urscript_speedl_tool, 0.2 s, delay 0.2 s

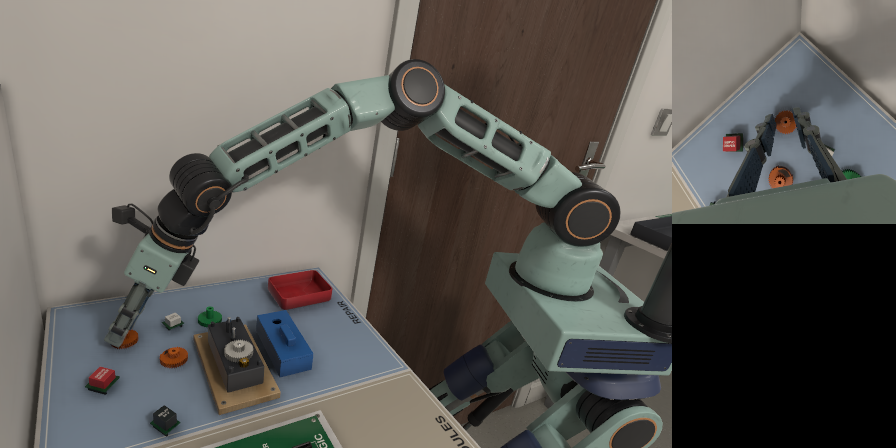R -286 471 593, -44 90 1, 1 0 100, 32. Camera 504, 5 40 92, 99 -11 0

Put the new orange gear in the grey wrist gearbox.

speedl(in_tool([0.000, 0.000, 0.000, 0.00, 0.00, 0.00]), a=5)
rq_move(255)
